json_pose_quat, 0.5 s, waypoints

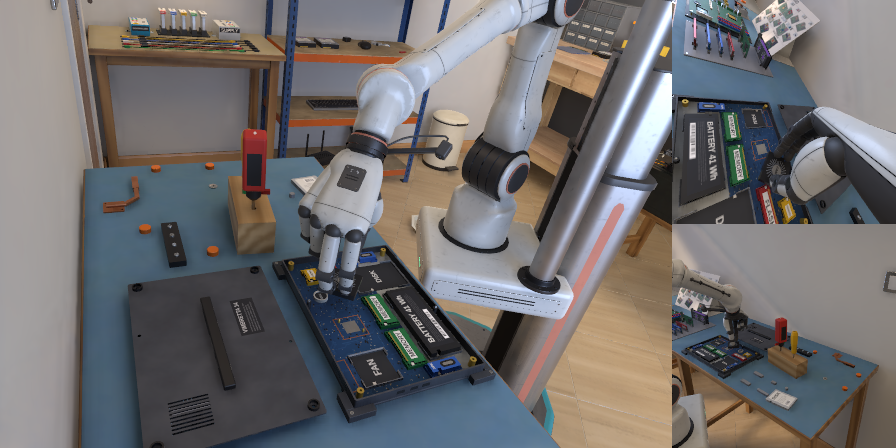R 356 400 876, 0 -2 -100, 26 97 -2, 32, tips 20 37 177, 34 87 178, 9 93 179, -14 60 80, -31 59 72. Base. Camera 361 1015 1345, 3 -85 -52, -99 -11 13
{"arm": {"position": [0.356, 0.400, 0.876], "rotation": [0.004, 0.131, 0.991, -0.012], "gripper": 0.032, "thumb": [0.020, 0.037, 0.177], "index": [0.034, 0.087, 0.178], "middle": [0.009, 0.093, 0.179], "ring": [-0.014, 0.060, 0.080], "little": [-0.031, 0.059, 0.072]}, "base": [0.000, 0.000, 0.000]}

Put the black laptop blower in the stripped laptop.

{"arm": {"position": [0.306, 0.485, 0.866], "rotation": [-0.002, -0.150, 0.989, -0.003], "gripper": 0.018, "thumb": [0.024, 0.064, 0.170], "index": [0.032, 0.075, 0.175], "middle": [0.008, 0.080, 0.174], "ring": [-0.015, 0.061, 0.080], "little": [-0.030, 0.059, 0.073]}, "base": [-0.001, 0.000, 0.000]}
